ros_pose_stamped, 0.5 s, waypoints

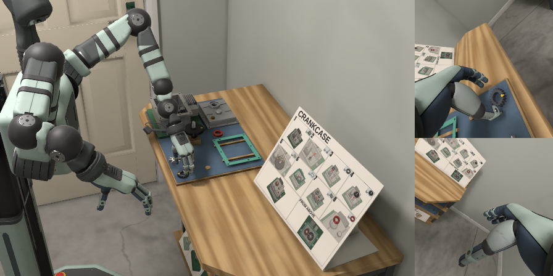R 316 -465 405, 0 0 -100, 100 0 0, 81, tips 13 -10 103, 18 89 104, 3 90 105, -11 90 102. L 440 98 52, 0 0 -100, -52 86 0, 53, tips 13 -7 105, 20 -72 105, 5 -72 105, -9 -34 56. Base. Camera 442 -1319 1190, 5 81 -58, 100 -6 0
right_pose: {position: {x: 0.3157, y: -0.4648, z: 0.4050}, orientation: {x: -0.707, y: -0.707, z: 0.000, w: 0.001}}
right_gripper: {position: 0.0806}
right_thumb: {thumb_x: 0.0125, thumb_y: -0.0103, thumb_z: 0.1033}
right_index: {index_x: 0.0178, index_y: 0.0890, index_z: 0.1043}
right_middle: {middle_x: 0.0033, middle_y: 0.0896, middle_z: 0.1053}
right_ring: {ring_x: -0.0106, ring_y: 0.0899, ring_z: 0.1022}
left_pose: {position: {x: 0.4399, y: 0.0980, z: 0.0523}, orientation: {x: 0.267, y: -0.964, z: 0.000, w: 0.001}}
left_gripper: {position: 0.0525}
left_thumb: {thumb_x: 0.0126, thumb_y: -0.0067, thumb_z: 0.1046}
left_index: {index_x: 0.0200, index_y: -0.0719, index_z: 0.1054}
left_middle: {middle_x: 0.0050, middle_y: -0.0717, middle_z: 0.1053}
left_ring: {ring_x: -0.0086, ring_y: -0.0337, ring_z: 0.0560}
base: {forward: 0.0000, left: 0.0000, turn_left: 0.000}

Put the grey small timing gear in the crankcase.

right_pose: {position: {x: 0.3163, y: -0.4645, z: 0.4049}, orientation: {x: -0.707, y: -0.707, z: 0.001, w: 0.001}}
left_pose: {position: {x: 0.4417, y: 0.0995, z: 0.0260}, orientation: {x: 0.272, y: -0.962, z: -0.001, w: 0.002}}
left_gripper: {position: 0.0376}
left_thumb: {thumb_x: 0.0127, thumb_y: -0.0141, thumb_z: 0.1046}
left_index: {index_x: 0.0200, index_y: -0.0632, index_z: 0.1054}
left_middle: {middle_x: 0.0049, middle_y: -0.0631, middle_z: 0.1054}
left_ring: {ring_x: -0.0086, ring_y: -0.0338, ring_z: 0.0563}
base: {forward: 0.0000, left: 0.0001, turn_left: 0.001}
